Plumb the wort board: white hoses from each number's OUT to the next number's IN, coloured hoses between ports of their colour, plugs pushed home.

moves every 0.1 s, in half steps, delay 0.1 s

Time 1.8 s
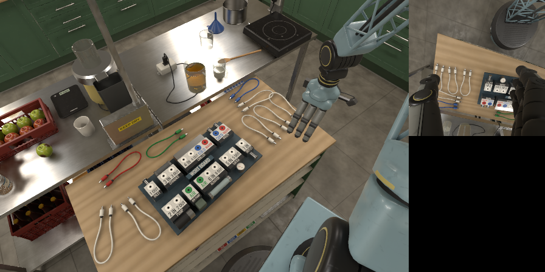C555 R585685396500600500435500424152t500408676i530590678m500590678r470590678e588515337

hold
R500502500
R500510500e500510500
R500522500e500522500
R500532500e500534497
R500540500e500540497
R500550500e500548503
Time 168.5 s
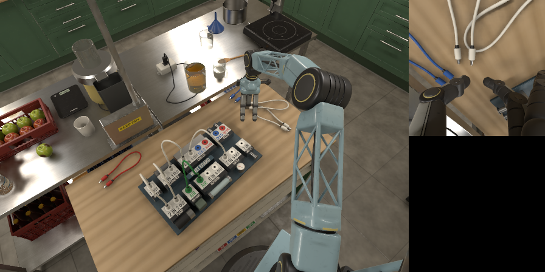C555 R537751474491600499502500400026t500474676i530622659m500524678r470622659e570629373

hold
R500498500500510497500
R502498501501518493500
R507498504499526486500
R517498504499526483500
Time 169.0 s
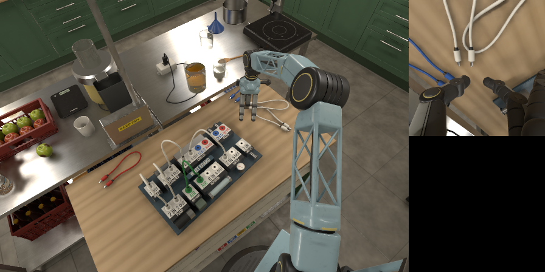C555 R538750474495600500491500400026t500474676i530622659m500524678r470622659e566628374

R535496511499512486500
R551494517501492496500
R554494517501478508500
R544500513502472520500
R526514509501480517500
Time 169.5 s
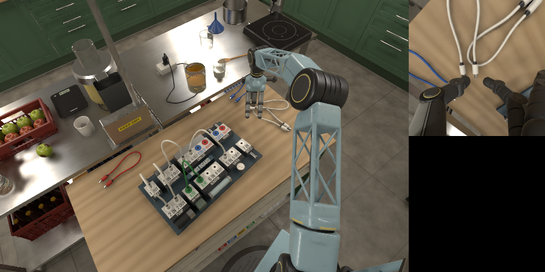C555 R547749477497600500494499400026t500474676i530622659m500524678r470622659e568630374

R512528502501490508500
R498524499
hold
hold
R500500500
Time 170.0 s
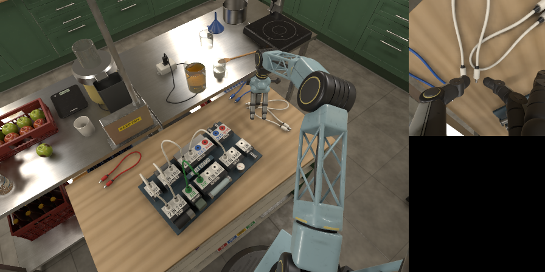C555 R550753478491600500502500400026t500474676i530622659m500524678r470622659e575634375

Rt500502500i500503498m500499500r500502498
R500510500500500503500
R501520498t500508497i500501499m500488496r500501499e520520504
R503530500500500506500t500501500i500501499m500499500r500503497e530530504
R503530500500500506500t500502500m500498500e527528505
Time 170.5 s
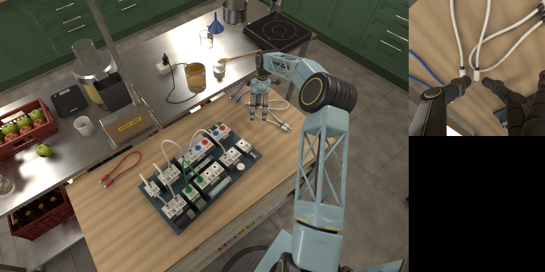C555 R550756478490599500502500400017t500477675i530624657m500518676r470621660e577636375

R503524500500500506500t500511496i500496503m500485494r500501499
R500522500t500500501i500501499m500501501r500504496
R502520501t500503499i500501500m500497499r500504497
R502516501t500496502i500503498m500509504r500505496
R500516500r500505496
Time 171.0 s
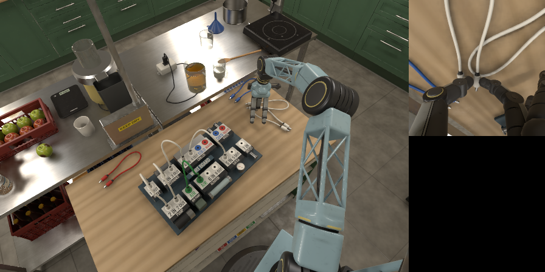C555 R550763478487599500502500400011t500481674i530625657m500515676r470623659e581642376

R500516500r500502498
Rt500498501
hold
hold
hold
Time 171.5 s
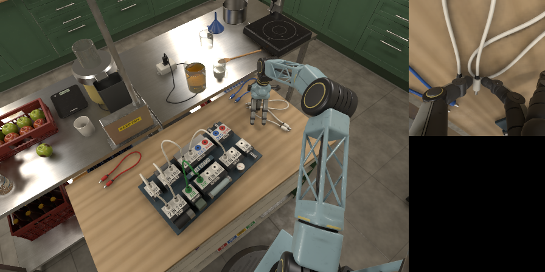C555 R550765478487599500502500400017t500479676i530625657m500519678r470625657e581643377

hold
Rt500501500m500499500
Rt500505500m500495500
hold
Rt500505500m500495500
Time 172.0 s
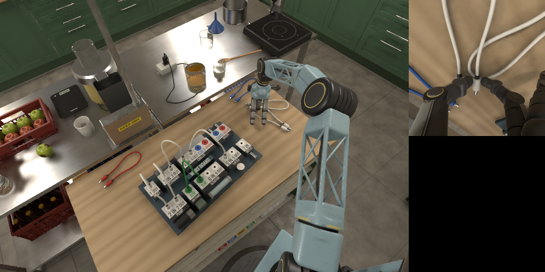C555 R550765478487599500502500400014t500480676i530625657m500518678r470625657e581643377

Rt500510496i500498501m500485493r500497502
Rt500521490i500495504m500467482r500493506
Rt500531482i500493506m500453469r500493506
Ri500492506r500492506
Rt500531483i500492506r500492506
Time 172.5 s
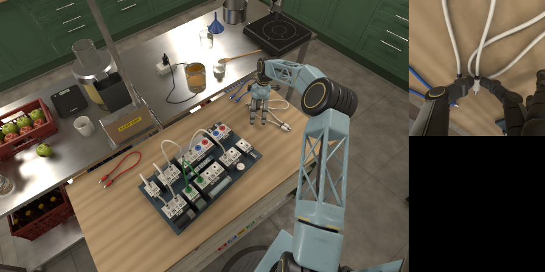C555 R550765478487599500502500400009t500483675i530620661m500515677r470619662e581643377

Ri500492506r500492506
Ri500492505m500454470r500492505
Ri500492505r500492505
Ri500492505r500492505
Ri500492505r500492505
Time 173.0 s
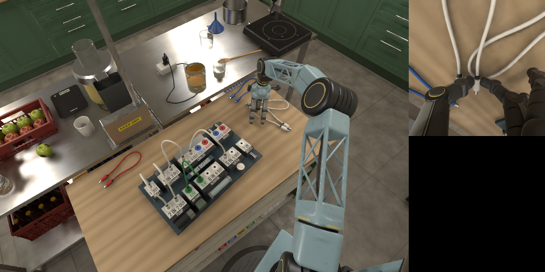C555 R550765478487599500502500400009t500483675i530607670m500515677r470607670e581643377

Ri500492505r500492504
Ri500493504
R498490499
R498476499499502502500r500496501
R500456497500504500500
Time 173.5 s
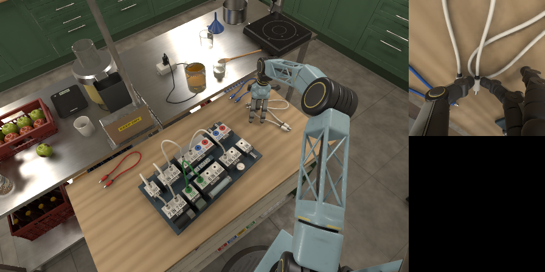C555 R550763478486599500501500400009t500483675i530598676m500515677r470597675e581642376

R501440496501508496500
R500424494499520489500
R498414490497534482500
R495416491496544476500
R496422489493546474500
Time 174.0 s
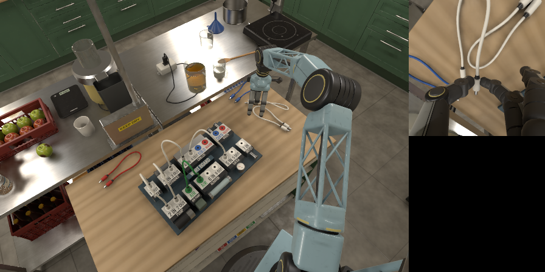C555 R550746477495600501484500401009t500483675i530597676m500515677r470594676e576630373

R496434489491546474500
R498442493489548475500
R497450495490550478500
R498460496488550480500
R504476495487550484500
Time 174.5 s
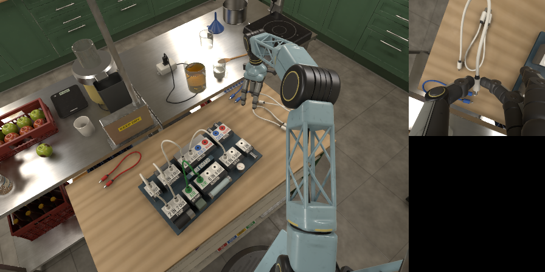C555 R550730474514598490440500420009t500483675i530597676m500515677r470594676e558624373

R512488495489550488500
R523494491491552492500
R532494487492552494500
R540494484491554495500
R547488482493554496500
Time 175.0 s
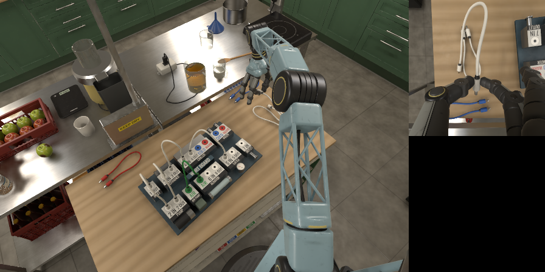C555 R556727471512596475411500455009t500483675i530597676m500515677r470594676e557632376

R549482479491552498500
R549478476490552497500
R549478473488552498500
R546478473487552500500
R544474469486550501500
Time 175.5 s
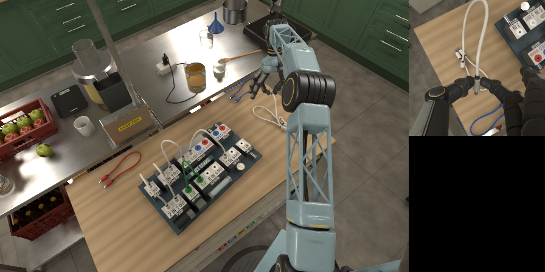C555 R568722465499593464400499501009t500483675i530597676m500515677r470594676e565633376

R540474465486550501500
R534474463483550501500
R528472458481550505500
R518476457478548510500
R507476451477546512500
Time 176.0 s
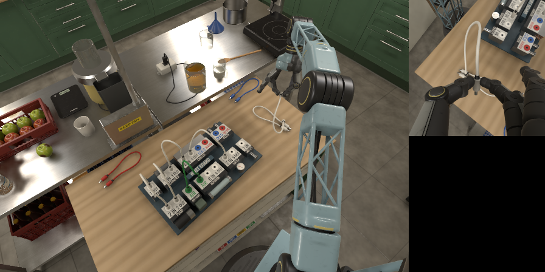C555 R575716455478587456410500544009t500483675i530597676m500515677r470594676e576631373

R491476445474544515500
R473478438472542521500
R450486432470534527500
R430492428466528531500
R407498427465520533500e526490485
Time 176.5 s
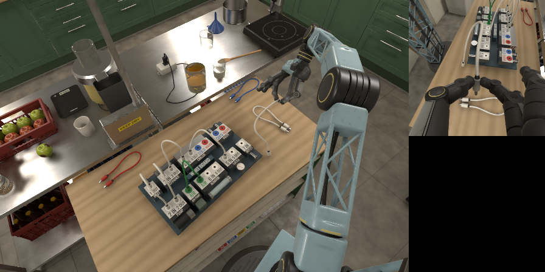C555 R566711439447568449430499571009t500483675i530597676m500515677r470594676e585623367

R394502430466514534500
R389506430469508537500
R383510434470504535500
R384514439472500534500
R389516443473498532500
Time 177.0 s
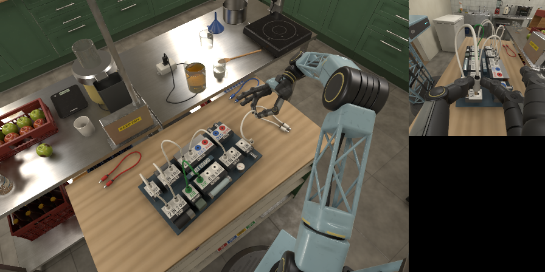C555 R540712423429537440435500576009t500483675i530597676m500515677r470594676e587623366

R402516452477496528500
R418516460482496521500
R434514470486496517500
R445516475488496514500
R460520482491498511500
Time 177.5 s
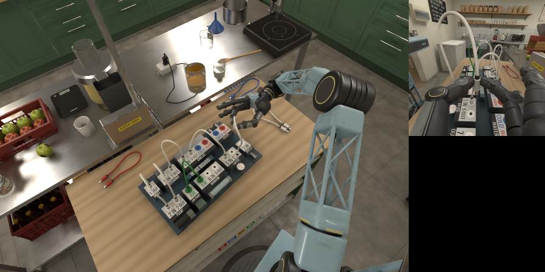C555 R518715412426511433433500574009t500483675i530597676m500515677r470594676e584632371

R472524487494498508500
R484516491
R493506496499500502500
R498500499
hold
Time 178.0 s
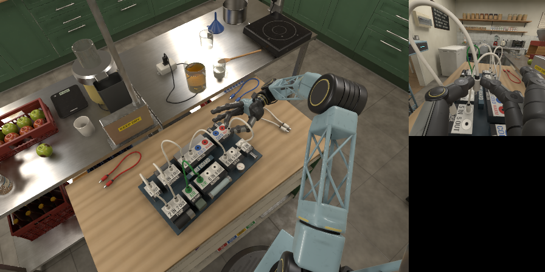C555 R514718411427506432432500573009t500483675i530597676m500515677r470594676e583636373

hold
hold
hold
hold
hold
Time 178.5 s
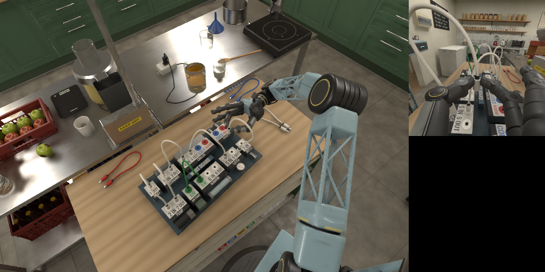C555 R514718411427506432432500574009t500483675i530597676m500515677r470594676e583636373

hold
hold
hold
hold
hold
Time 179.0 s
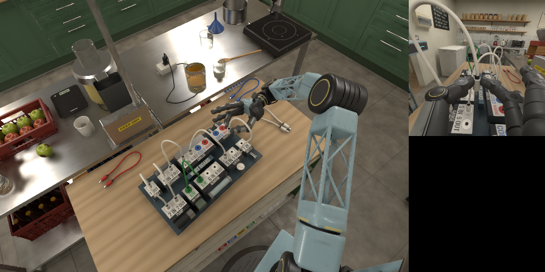C555 R514718411427506432432500574009t500483675i530597676m500515677r470594676e583636373

hold
hold
hold
hold
hold
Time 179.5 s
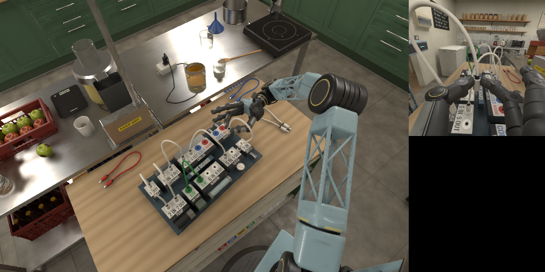C555 R514718411427506432432500574009t500483675i530597676m500515677r470594676e583636373

hold
hold
hold
hold
hold
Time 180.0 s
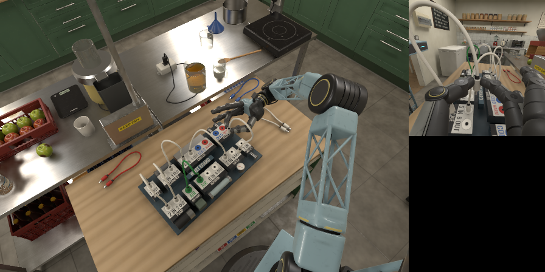C555 R514718411427506432432500574009t500483675i530597676m500515677r470594676e583636373

hold
R500502500
R500516497
R502532494499500502500
R502546494
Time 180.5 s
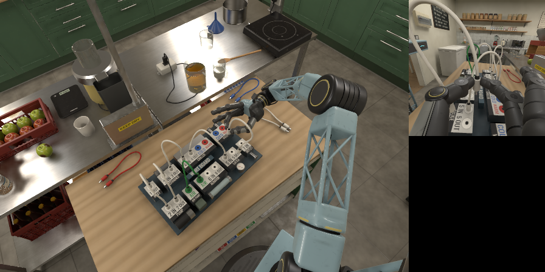C555 R514722410427505432432499574009t500483675i530597676m500515677r470594676e583638374

R502554494500500503500
R502560494502500501500
R502558494504500498500
R509556489510500498500
R511552483515500497500
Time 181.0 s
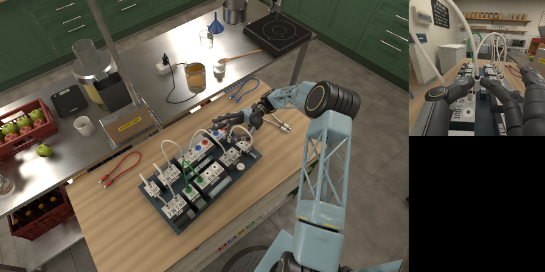C555 R515736408427507432432497573009t500483675i530597676m500515677r470594676e584647377

R514544480517500496500
R513532482517502496500
R507518488
R504506495504500498500
hold
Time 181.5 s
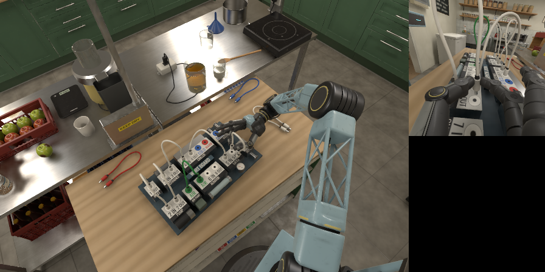C555 R517744405426515434433491573009t500483675i530597676m500515677r470594676e586646376

hold
hold
hold
hold
hold
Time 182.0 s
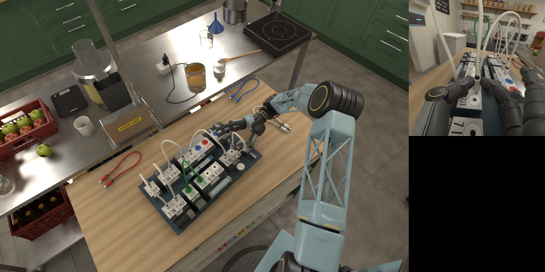C555 R517744405427516434432491573009t500483675i530597676m500515677r470594676e586645376

hold
R500508500
R500514497
R500520497
R498518499
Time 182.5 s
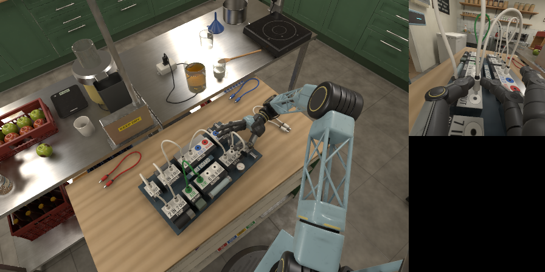C555 R517746405427516434432491573009t500483675i530597676m500515677r470594676e586646376

R500516500
R500514500
R500512500
R500510500
R500508503
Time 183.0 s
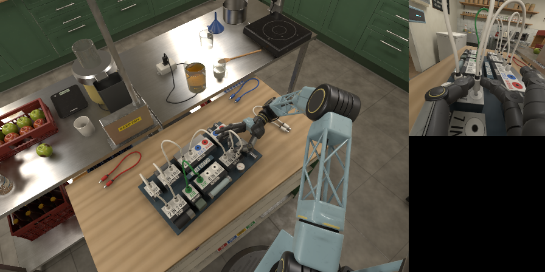C555 R517750405427516434432491573009t500483675i530597676m500515677r470594676e586650377

R499508504
R499508504504502498500
R500510503508502496500
R500510503515502494500
R499514502516502493500
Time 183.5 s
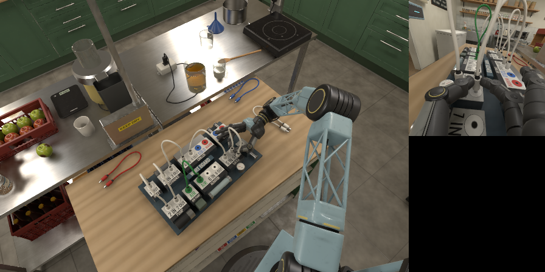C555 R517751405427520435433489573009t500483675i530597676m500515677r470594676e586649377

R500518503
R500526503
R499534504
R499538502
hold
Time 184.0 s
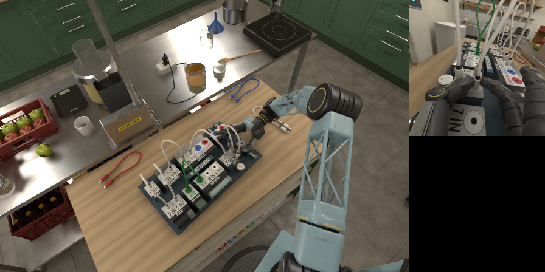C555 R517753406426523437433485573008t500484675i530597676m500516677r470594676e586649377

hold
R500520500
R500512500
hold
hold
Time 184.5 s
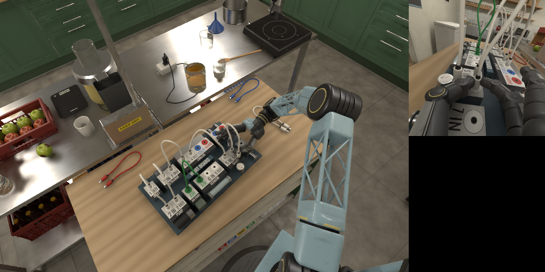C555 R517753406426523437433484572008t500484674i530597676m500516677r470594676e586649377

hold
hold
R501504498
R501496498
hold
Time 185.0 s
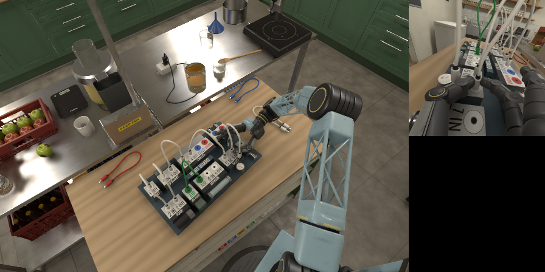C555 R517753406426524437433485572008t500484675i530597676m500516677r470594676e586648377

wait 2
R500500500t500523489m500463480
Rt500508497m500486495
R505500504t500499500m500500501
R509496508m500501500
R523488519t500500499
